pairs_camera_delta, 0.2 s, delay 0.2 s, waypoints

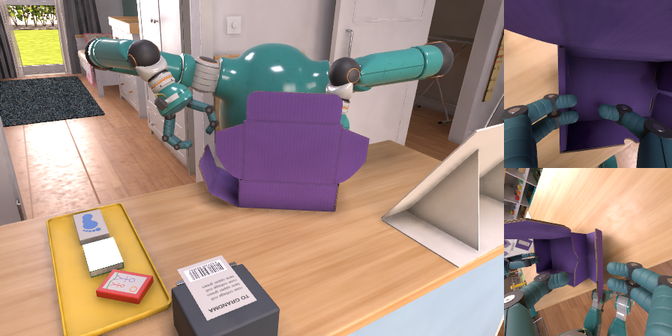R -124 -66 912, 54 83 16, -83 49 26, 48, tips 0 -33 130, 12 32 131, -12 32 130. L 164 2 935, -20 93 31, -98 -20 -3, 26, tips 0 22 129, 12 -22 131, -12 -20 130. Base. Camera 1269, 3 -91 -42

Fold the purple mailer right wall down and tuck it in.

R: position x=-46 y=+55 z=+26 rotation rx=+0.4 ry=+2.6 rz=-6.2 grip=-1 thumb thumb_x=+0 thumb_y=+0 thumb_z=+0 index index_x=+0 index_y=+0 index_z=+0 middle middle_x=+0 middle_y=-1 middle_z=+0 | L: position x=-1 y=+16 z=+7 rotation rx=+0.3 ry=-0.4 rz=+0.9 grip=+5 thumb thumb_x=+0 thumb_y=+0 thumb_z=+0 index index_x=+0 index_y=+0 index_z=+0 middle middle_x=+0 middle_y=-12 middle_z=+9 | base forward=+0 left=+0 turn_left=+0.0
